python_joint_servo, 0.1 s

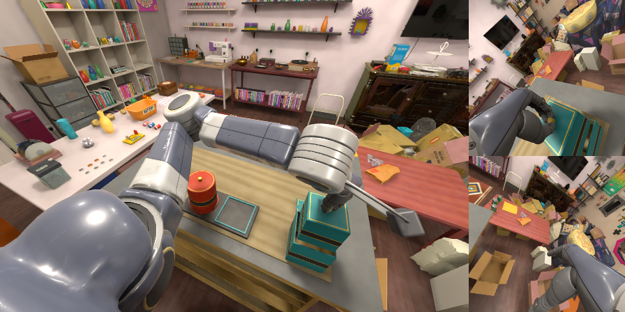R joints 50 97 -39 67 57 -105 17, 560 -404 382, 0 0 -100, 97 -25 -1, 96, tips 15 -12 123, 21 106 124, 4 106 125, -13 107 122, -28 104 102. L joints 25 103 -71 115 70 -89 69, 418 4 246, 7 1 -100, -93 35 -7, 4, tips 15 -34 124, 24 -54 125, 7 -52 125, -11 -43 56, -22 -42 51. Torso joints 576. Base. Head 36 40. Camera 103 48 587, 62 45 -64, 58 -81 0
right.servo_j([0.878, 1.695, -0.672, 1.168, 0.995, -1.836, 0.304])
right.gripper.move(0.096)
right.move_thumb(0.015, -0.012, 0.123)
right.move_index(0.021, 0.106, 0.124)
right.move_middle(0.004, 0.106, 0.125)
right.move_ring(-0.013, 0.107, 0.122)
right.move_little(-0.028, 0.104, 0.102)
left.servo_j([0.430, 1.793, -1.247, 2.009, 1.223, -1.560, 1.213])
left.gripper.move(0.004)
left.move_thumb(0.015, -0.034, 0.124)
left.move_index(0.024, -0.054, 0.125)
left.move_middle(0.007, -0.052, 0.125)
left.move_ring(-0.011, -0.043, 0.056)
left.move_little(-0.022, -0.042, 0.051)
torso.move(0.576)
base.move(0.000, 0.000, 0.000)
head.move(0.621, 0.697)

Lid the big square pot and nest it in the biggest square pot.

left.servo_j([0.416, 1.798, -1.263, 2.010, 1.207, -1.575, 1.246])
left.gripper.move(0.000)
left.move_thumb(0.015, -0.046, 0.120)
left.move_index(0.022, -0.049, 0.123)
left.move_middle(0.006, -0.044, 0.121)
left.move_little(-0.021, -0.041, 0.052)
head.move(0.618, 0.697)
